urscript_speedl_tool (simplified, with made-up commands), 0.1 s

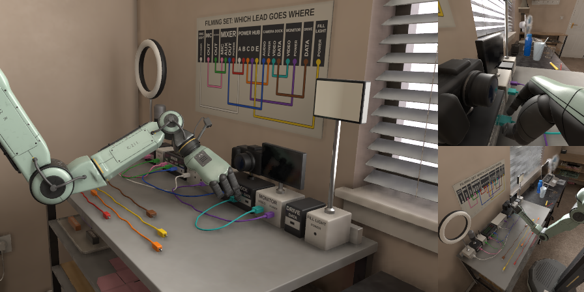R 48 368 1038, 46 84 29, 49 4 -87, 8, tips 17 36 148, 22 74 150, 9 54 76, -13 52 67. Base. Camera 1217, 1 22 98, 100 -3 0

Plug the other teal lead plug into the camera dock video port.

speedl(in_tool([-0.007, 0.000, -0.050, 0.00, 0.00, 0.00]), a=5)
rq_move(228)
set_thumb([0.000, 0.000, 0.000])
set_index([0.000, 0.000, 0.000])
set_middle([0.001, -0.005, 0.023])
set_ring([0.000, -0.010, 0.025])
set_base([0.000, 0.000, 0.00])
